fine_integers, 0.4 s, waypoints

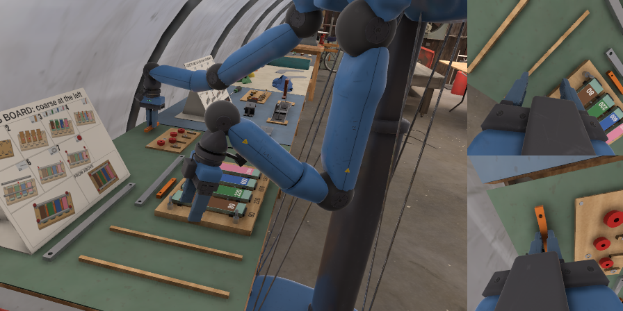R 572 -568 32, 1 0 -100, -94 33 0, 13. L 405 215 95, 25 0 -97, 25 -97 7, 66. Base. Camera 421 941 530, -13 -91 -38, -99 10 9
57233,-56799,3204,-18089,25613,-17,1272,40510,21543,9521,30538,4063,3866,6572,0,0,0

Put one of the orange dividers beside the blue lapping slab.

55066,-51821,7818,-20634,23530,-506,46,40491,21565,9524,30534,4062,3869,6572,8,-23,-2
